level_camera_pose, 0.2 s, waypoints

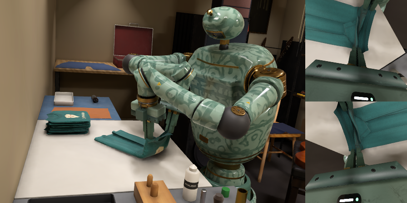R 96 353 1041, -15 98 -14, -79 -3 61, 5. L 20 354 951, 11 98 17, 79 2 -61, 2. Base. Camera 443, 2 24 97, 100 -9 0
R524588510485598486421497561005 L505588488511598517579502439002 B500500500

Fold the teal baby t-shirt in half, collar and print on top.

R521587513487598485421499561000 L502587491512598516579500439000
